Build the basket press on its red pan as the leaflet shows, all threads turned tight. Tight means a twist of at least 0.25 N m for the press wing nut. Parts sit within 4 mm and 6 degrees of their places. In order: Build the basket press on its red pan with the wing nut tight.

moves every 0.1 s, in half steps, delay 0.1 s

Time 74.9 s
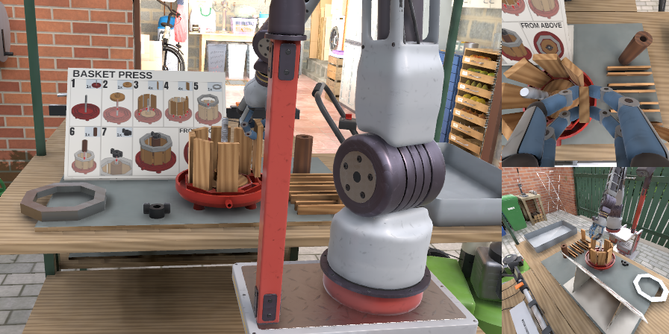C518 R510568538491585551598499517007t518487645i518510645m482510645r482487645e551450446

hold
hold
hold
R500500500
R500502500
R502506502500500502500
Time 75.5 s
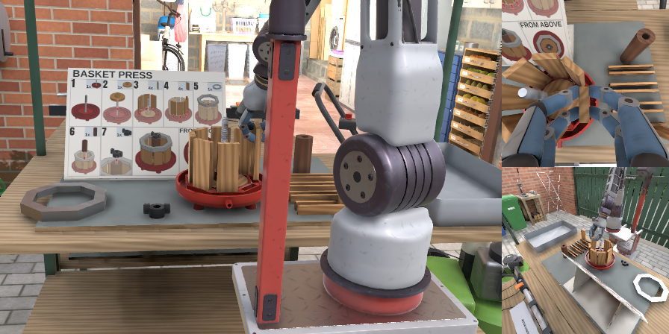C518 R510569538491585551598500517007t518487645i518510645m482510645r482487645e551450446

R502510502
R500510502502500502500
R500510498
R500508498500500500500
R500508500496500499500
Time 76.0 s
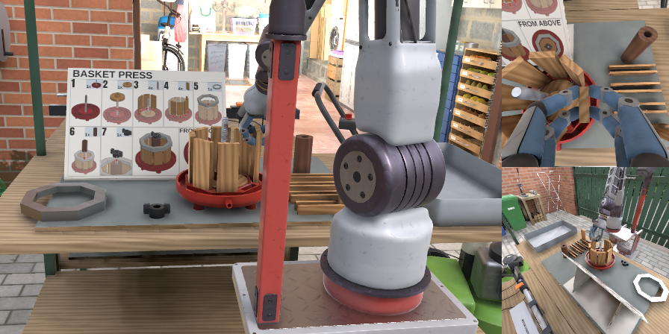C518 R510571538491585552599500517007t518487645i518510645m482510645r482487645e550450448

R499506504494500499500
R499506508492500499500
R499504510492500499500
R499506510492500497500
R499506510492500497500
